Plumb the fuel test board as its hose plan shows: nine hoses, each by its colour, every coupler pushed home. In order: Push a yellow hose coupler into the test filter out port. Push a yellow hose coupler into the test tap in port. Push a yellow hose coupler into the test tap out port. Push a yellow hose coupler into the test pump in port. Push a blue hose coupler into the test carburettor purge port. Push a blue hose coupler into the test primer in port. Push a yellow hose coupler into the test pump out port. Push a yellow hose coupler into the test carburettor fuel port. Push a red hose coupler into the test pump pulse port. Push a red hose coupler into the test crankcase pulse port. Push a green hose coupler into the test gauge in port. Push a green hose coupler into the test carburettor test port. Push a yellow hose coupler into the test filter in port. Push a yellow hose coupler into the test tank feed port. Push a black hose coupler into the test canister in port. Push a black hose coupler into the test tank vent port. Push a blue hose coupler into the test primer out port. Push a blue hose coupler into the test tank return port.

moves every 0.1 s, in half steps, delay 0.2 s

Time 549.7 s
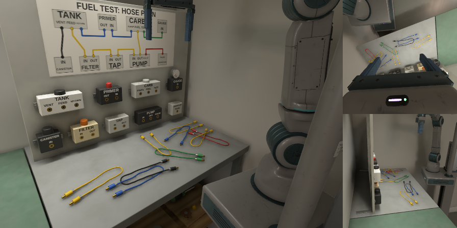C522 R499506401501600500411501454110e580478383

hold
B500500505
B501500516
B501500534
R499500498 B502500551
B502500565
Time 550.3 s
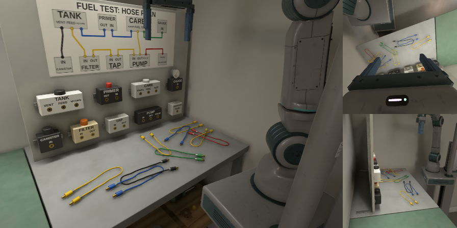C522 R499506399501600500412501452110e580478383

B503500572
R500500500 B503500576
B503500575
B502500571
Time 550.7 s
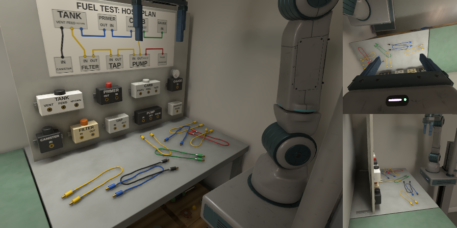C522 R494506381501600500422501438110e577478380

B502500561
B502500547
B501500531
hold
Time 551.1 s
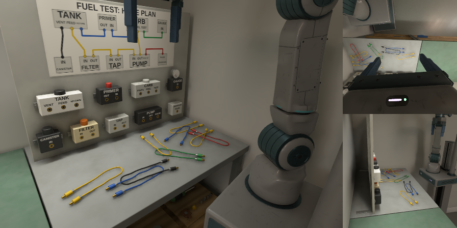C522 R493506362501600500435501424110e574478377

R502500504
hold
R499500503
hold
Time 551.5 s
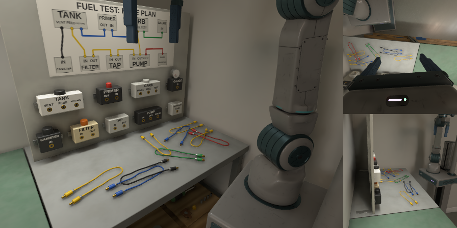C522 R493506358501600500438501422110e574478375

hold
hold
hold
R500490500e500490500
R500472500e500472500
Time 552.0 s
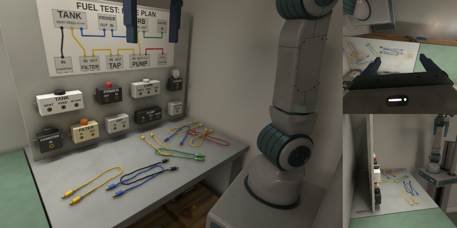C522 R493506359501600500438501422110e574478376

R500456500e500458500
R501450502e500454500
R500454500e500456500
R500464500e503460501
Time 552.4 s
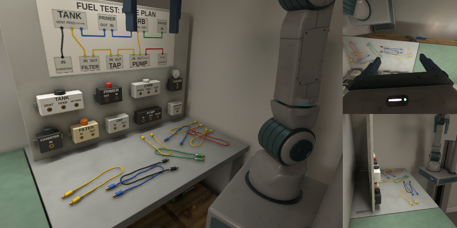C522 R493500359501600500438501422110e574473376

Re503476501
hold
hold
hold
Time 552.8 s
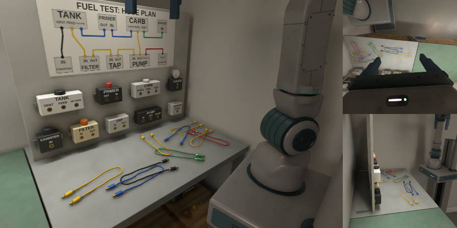C522 R493494359501600500438501422110e574465376

hold
R497520521501502502496
R493544544502502504490
R490568570504504504500
R486580583505504506493
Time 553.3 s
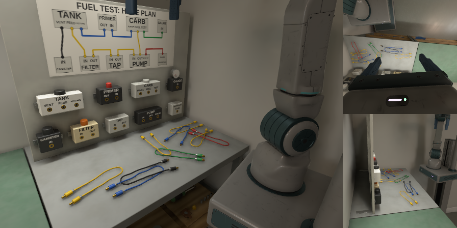C522 R493495360500600500437501422106e575465376

R485588590506506508500
R486590592506506508493
R488588591506504508500
R488588591508504507494
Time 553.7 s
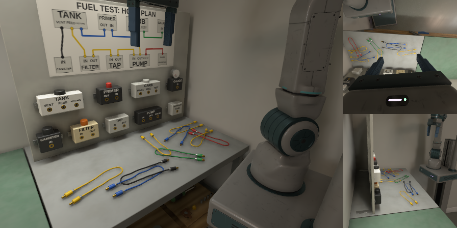C522 R490511375497600503435500424093e580465378

R485590590507506505500
R485590590505506506493
R485590590506506508500
R487590589506504508494
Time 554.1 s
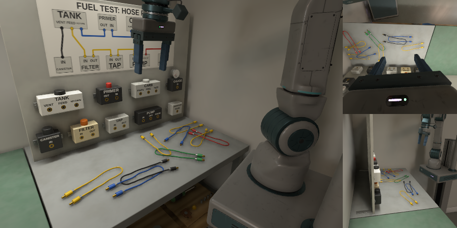C522 R488529393492599508433501426080e580465379

R487590589508504507500
R485590590508504507493
R485590590508506507500
R486590592506506508493
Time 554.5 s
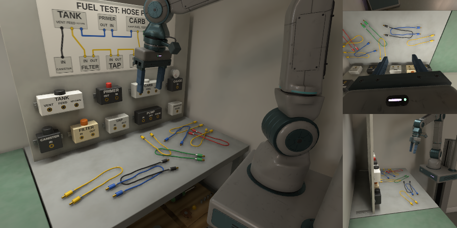C522 R485547411488599512430500428067e574466381

R486590592506506508500
R484588593508504507494
R485588590507504505500
R485590590507504505493e421532535
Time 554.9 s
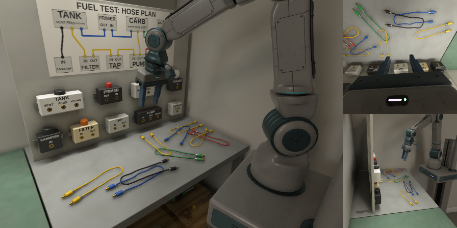C522 R482565429484597517428500431053e562468385

R485590590508506507500
R483590591508506507494
R483590591508506507500
R485590590506504508495
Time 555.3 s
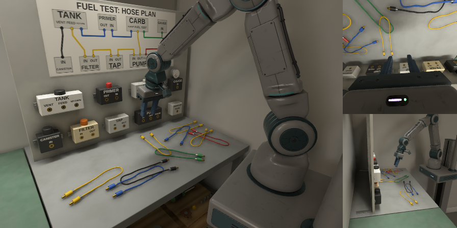C522 R480583447481596522425501433040e547474392

R485586581505504506500
R483582573505504506500
R480580555
R480574541504502503500
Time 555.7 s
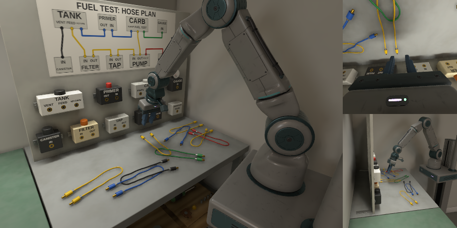C522 R477601465478594527423500436029e535484405

R482564527
R485554519
R489534510
hold
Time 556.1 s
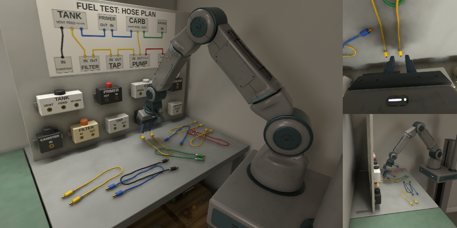C522 R474616474477593529422500437029e527495415

hold
hold
hold
R500502500
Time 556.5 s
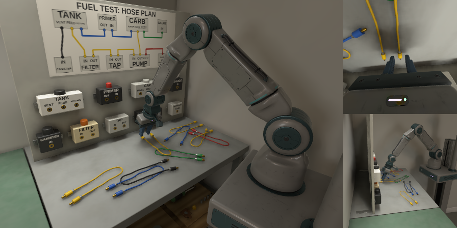C522 R472621475477593529422500437029e525498417

R499504503
R497508504500498500500
R496508506
R496508504
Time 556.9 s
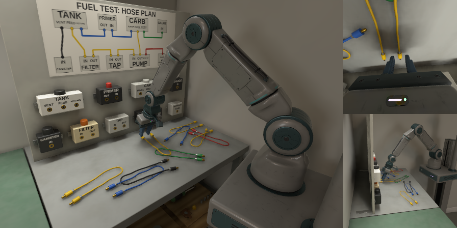C522 R472621476477593529422500437029e525498417

R496508504
R496508504500498500500
R496508506
R496508506
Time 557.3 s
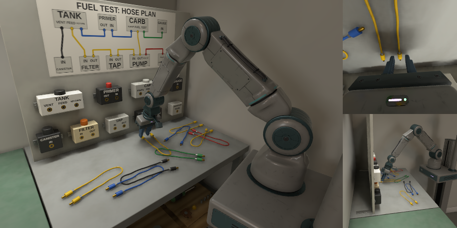C522 R471623476476593529423500436029e524500419

R497510504
R497510504
R499510503
R499510503
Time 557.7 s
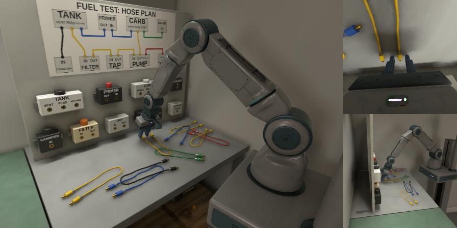C522 R471625477476593529423500436029e523502420

R500510500
R500510500
R500510500
R500512500
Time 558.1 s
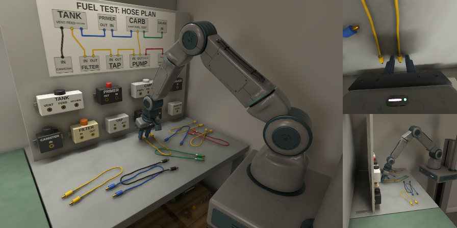C522 R470627478476593529423500436029e523503421

R500512500
R500500500
hold
hold
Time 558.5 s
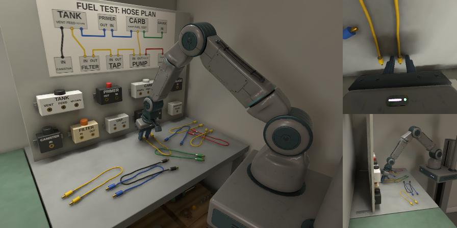C522 R470628478476593529423500436029e522504421

hold
hold
hold
hold
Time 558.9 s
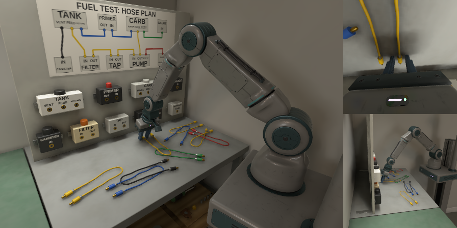C522 R470628478476593529423500436029e522504421

R500500500500498500471
hold
hold
hold
hold
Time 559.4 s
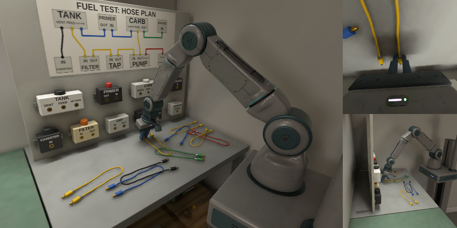C522 R470628478476593529424500435013e522504422

hold
hold
R500472500
R500444496
R501422479
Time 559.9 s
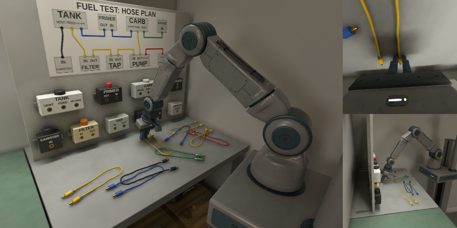C522 R470628478476593529424500435013e523504422

R501424457
R500426428
R499432404
R499434391
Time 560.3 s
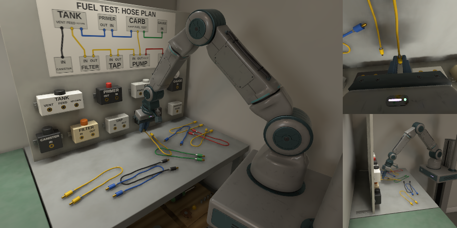C522 R470613473476593529424500435013e527495415

R499436386497500499500
R499436386
R499436386
R492440386
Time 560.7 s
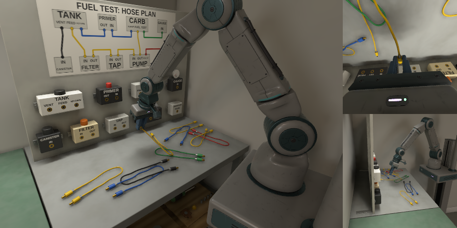C522 R470600451475593528424500435013e532484397

R480444385
R465452386
R451460388
R435470394499500498500
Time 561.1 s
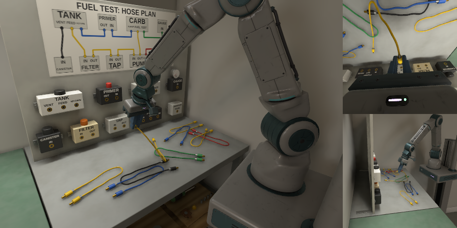C522 R468588428476593528424500435013e540477380

R423480400
R409492407
R401500415498500501500
R396506422
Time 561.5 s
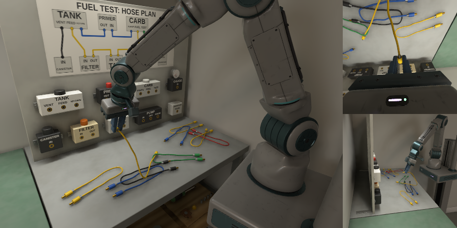C522 R455582407477593528424501435013e539478368

R393510431
R389518439
R389526457
R420538509498498501500
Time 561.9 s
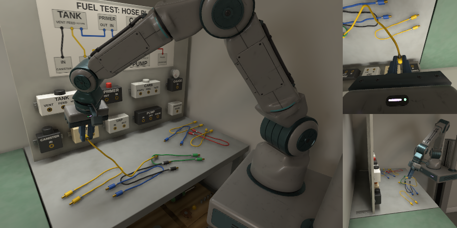C522 R434584392477593528424500435013e527487361

R456546565
R504544606
R534538617
R549532616500500500500
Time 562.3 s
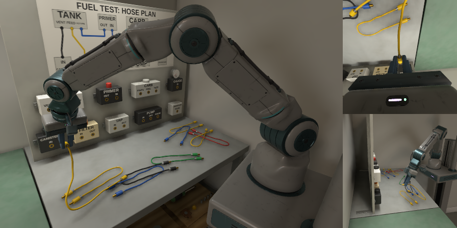C522 R420592396477593527424500435013e513500363

R554530616
R551530615
R547532611
R527532598
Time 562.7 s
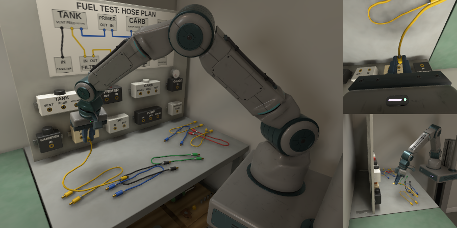C522 R429598419477593527424500435013e513498374

R506534582
R480534555
R463530534500498500500
R456526520
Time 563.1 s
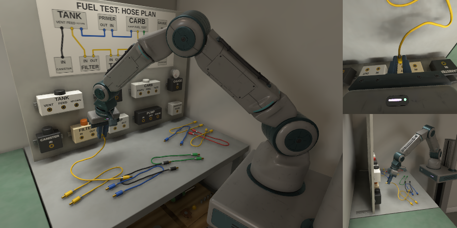C522 R433605438477594526424500435013e512500387

R462522517
R477514512
R491506504
hold
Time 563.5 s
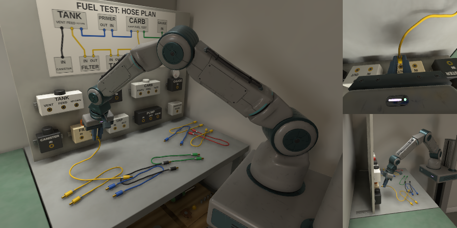C522 R425610442477594526425500434013e507509392

hold
hold
hold
hold
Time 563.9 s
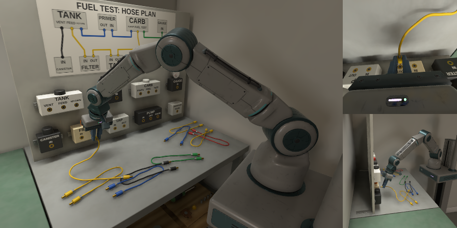C522 R425611442477594526425500434013e506510392

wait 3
R499498503
R496500506
R496500511
R495500512
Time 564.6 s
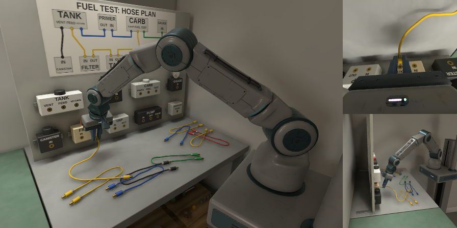C522 R425611442477594526425500434013e506510392

R495498512
R494500510
R493500508
R493500508
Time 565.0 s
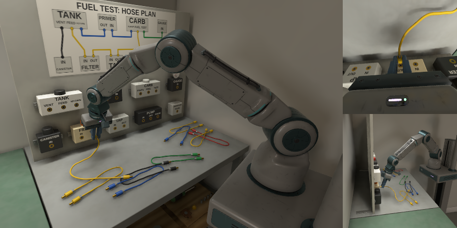C522 R424611444477594526425500434013e505512394

R493500508
R494500510
R491498509
R490498512
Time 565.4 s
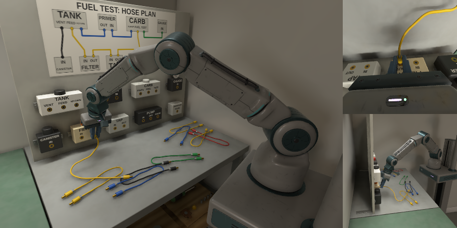C522 R422611446477594526425500434013e505513395

R488498513
R488498515
R488498515
R484498517
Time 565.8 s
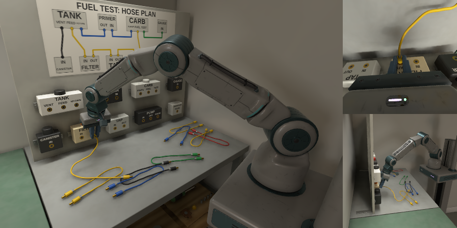C522 R421611447478594526425500434013e504515396

R483498520
R479498522
R498502501500500500500
R499500503501500502500
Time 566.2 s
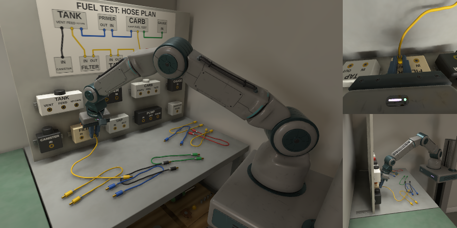C522 R420611448478594525425500434013e503517397

hold
hold
R498500505
R497500504
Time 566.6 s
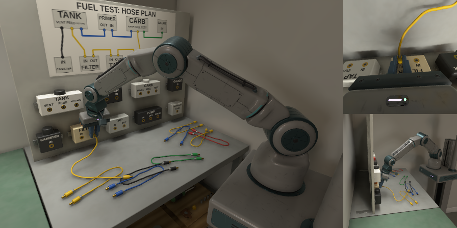C522 R420611448478594525425500434013e504516397

hold
R499498503504500503500
R502498499
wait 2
R502498499500500500516
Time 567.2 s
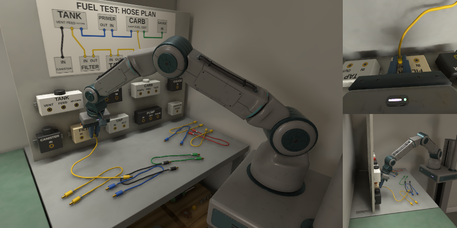C522 R420611448477594526425500434013e504515396

hold
hold
hold
R503496496
